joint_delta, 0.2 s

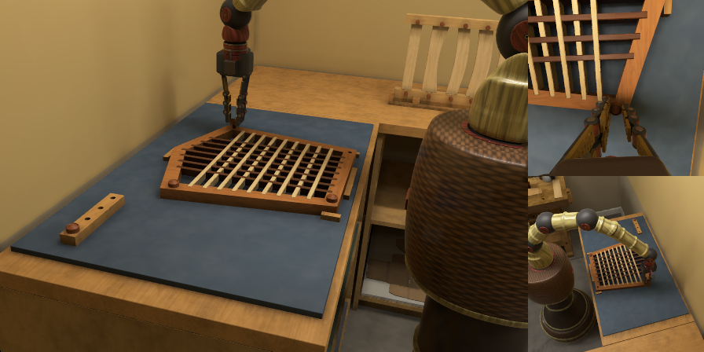R joints 17 42 27 63 0 47 -111, 710 -213 75, 0 0 -100, 100 7 0, 21. Torso joints 249. Base. Camera 181 1062 537, 29 -86 -42, -94 -34 4

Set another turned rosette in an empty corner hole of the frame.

R500504501498500497500479 B500500500
